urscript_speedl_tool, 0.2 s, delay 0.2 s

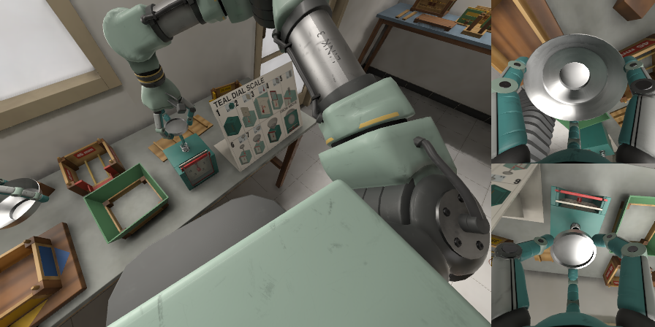R -216 384 395, 2 100 3, -95 2 -32, 66, tips 0 -41 145, 35 20 145, -36 20 145. L -616 438 158, 0 100 0, -67 0 74, 141, tips 0 83 145, 67 -36 147, -67 -36 147. Base. Camera 633, 0 83 55, 100 0 0

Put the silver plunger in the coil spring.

speedl(in_tool([0.000, -0.001, 0.061, 0.00, 0.00, 0.00]), a=5) # right
rq_move(163) # right
set_thumb([0.000, 0.000, 0.000]) # right
set_index([0.000, 0.000, 0.000]) # right
set_middle([0.000, 0.000, 0.000]) # right
speedl(in_tool([0.000, 0.000, 0.000, 0.00, 0.00, 0.00]), a=5) # left
rq_move(29) # left
set_thumb([0.000, 0.000, 0.000]) # left
set_index([0.000, 0.000, 0.000]) # left
set_middle([0.000, 0.000, 0.000]) # left
set_base([0.000, 0.000, 0.00])
